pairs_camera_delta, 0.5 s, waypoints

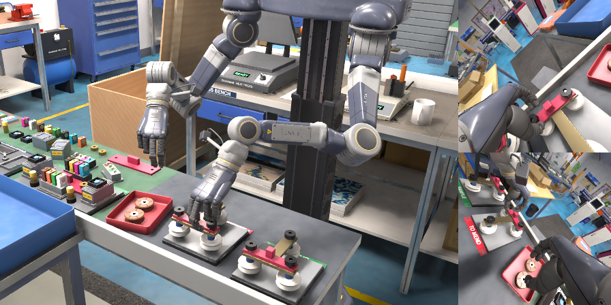R -189 17 1320, -3 90 43, -7 42 -90, 37, tips 14 21 124, 23 73 125, 7 73 125, -10 40 66, -22 39 60. L -57 164 1161, -3 90 43, 66 -31 69, 33, tips 15 -23 125, 23 -71 125, 6 -71 125, -10 -41 66, -21 -39 60. Base. Camera 746, 3 -90 -43

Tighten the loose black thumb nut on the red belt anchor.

R: position x=+1 y=+0 z=+0 rotation rx=-0.1 ry=+0.0 rz=-0.1 grip=+1 thumb thumb_x=+0 thumb_y=+0 thumb_z=+0 index index_x=+0 index_y=+0 index_z=+0 middle middle_x=+0 middle_y=+0 middle_z=+0 ring ring_x=+0 ring_y=+0 ring_z=+0 little little_x=+0 little_y=+0 little_z=+0 | L: position x=+25 y=-1 z=+3 rotation rx=+0.0 ry=+0.1 rz=+0.2 grip=-1 thumb thumb_x=-1 thumb_y=-1 thumb_z=-1 index index_x=+0 index_y=+0 index_z=+0 middle middle_x=+0 middle_y=+0 middle_z=+0 little little_x=+0 little_y=+0 little_z=+0 | base forward=+0 left=+0 turn_left=+0.0
